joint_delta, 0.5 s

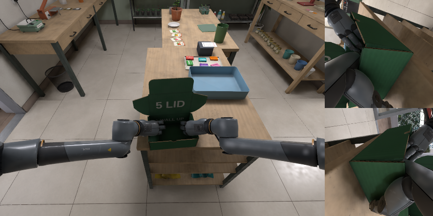R joints 44 66 -86 105 14 -5 -8, 549 -139 805, 66 1 -75, -10 99 -6, 23, tips 17 27 124, 25 66 125, 6 67 125, -14 67 121. L joints 43 54 -84 108 9 -27 7, 534 60 807, 57 11 -81, -11 99 5, 77, tips 17 -4 125, 28 -94 126, 6 -100 125, -17 -95 121. Torso joints 685. Base. Head 0 49. Camera 125 1 1438, 66 0 -75, 0 -100 0

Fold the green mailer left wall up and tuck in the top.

R465489529484479508489499t500502499i500501500m500500500r500500500 L504496496495504497498487t500493499i500505500m500507500r500506500 B500500500
